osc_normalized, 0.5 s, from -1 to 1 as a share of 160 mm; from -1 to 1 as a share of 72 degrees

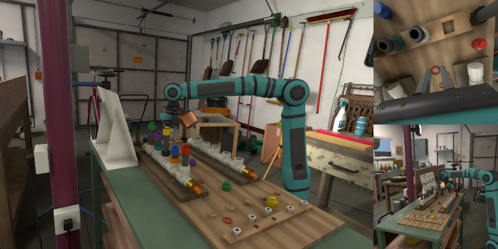R 596 -372 71, 0 0 -100, -99 11 0, 24. Camera 1126 525 376, -55 -80 -22, -83 55 6

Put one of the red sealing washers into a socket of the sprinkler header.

[-0.430, 0.405, 0.308, 0.000, 0.000, 0.000, 0.63]
